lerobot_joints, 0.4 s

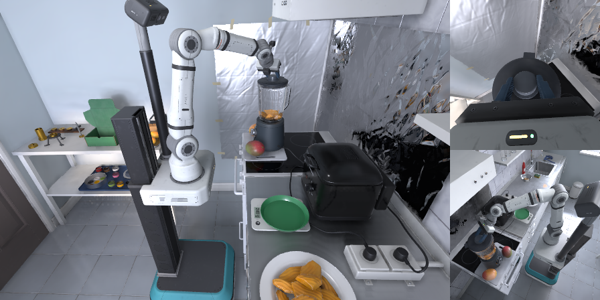R joints -37 5 101 -145 -35 -50, 482 416 421, 33 67 -67, 90 -43 1, 49. Torso joints 590. Base. Camera 331 -857 736, -9 85 -52, 100 7 -5
{"j1.pos": -37.4, "j2.pos": 5.3, "j3.pos": 100.5, "j4.pos": -144.5, "j5.pos": -34.8, "j6.pos": -49.9, "grip.pos": 44, "t1.pos": 590.1, "forward.pos": 0.0, "left.pos": 0.0, "turn_left.pos": 0.0}

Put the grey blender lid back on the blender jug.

{"j1.pos": -37.6, "j2.pos": 5.2, "j3.pos": 99.4, "j4.pos": -147.4, "j5.pos": -36.7, "j6.pos": -46.9, "grip.pos": 35, "t1.pos": 590.0, "forward.pos": -0.1, "left.pos": 0.0, "turn_left.pos": 0.0}
